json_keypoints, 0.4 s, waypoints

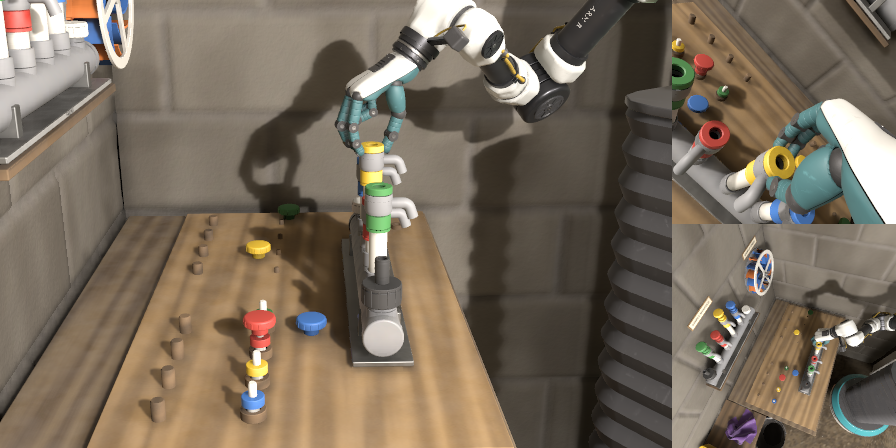R 407 -366 241, 4 -2 -100, 94 -34 4, 26, tips 14 26 124, 22 67 125, 4 66 124, -10 43 56, -22 42 51. Base. Camera 1171 615 552, -55 -77 -33, -81 58 0
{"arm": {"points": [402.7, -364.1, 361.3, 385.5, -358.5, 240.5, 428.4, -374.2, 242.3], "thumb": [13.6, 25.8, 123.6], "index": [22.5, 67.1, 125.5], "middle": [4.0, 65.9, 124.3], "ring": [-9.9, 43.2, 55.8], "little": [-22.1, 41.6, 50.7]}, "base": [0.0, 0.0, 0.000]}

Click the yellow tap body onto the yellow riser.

{"arm": {"points": [405.3, -366.6, 361.5, 387.0, -360.0, 241.2, 427.4, -374.8, 241.9], "thumb": [13.5, 25.0, 123.6], "index": [22.5, 68.5, 125.4], "middle": [4.0, 66.8, 124.8], "ring": [-10.1, 42.6, 56.1], "little": [-21.8, 41.6, 50.7]}, "base": [0.1, 0.0, 0.000]}
